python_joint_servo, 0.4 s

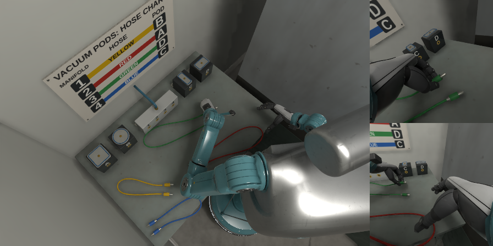R joints -4 9 -32 134 12 -72 46, 323 14 131, -6 63 -77, 100 8 -1, 96, tips 15 -12 123, 21 106 124, 4 106 125. L joints -1 27 -12 124 8 -75 55, 420 243 67, 12 -26 -96, -92 -40 -1, 10, tips 15 -34 125, 24 -60 125, 7 -58 125. Torso joints 399. Base. Camera -52 426 1181, 35 -4 -94, -10 -100 1
right.servo_j([-0.073, 0.152, -0.563, 2.338, 0.206, -1.254, 0.796])
right.gripper.move(0.096)
right.move_thumb(0.015, -0.012, 0.123)
right.move_index(0.021, 0.106, 0.124)
right.move_middle(0.004, 0.106, 0.125)
left.servo_j([-0.025, 0.477, -0.216, 2.171, 0.137, -1.302, 0.957])
left.gripper.move(0.010)
left.move_thumb(0.015, -0.034, 0.125)
left.move_index(0.024, -0.060, 0.125)
left.move_middle(0.007, -0.058, 0.125)
torso.move(0.399)
base.move(0.000, 0.000, 0.000)

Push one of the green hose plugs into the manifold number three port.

right.servo_j([-0.073, 0.153, -0.562, 2.337, 0.206, -1.252, 0.795])
left.servo_j([-0.119, 0.339, -0.116, 2.223, -0.102, -1.392, 1.230])
left.gripper.move(0.000)
left.move_thumb(0.016, -0.046, 0.121)
left.move_index(0.023, -0.054, 0.123)
left.move_middle(0.006, -0.053, 0.123)
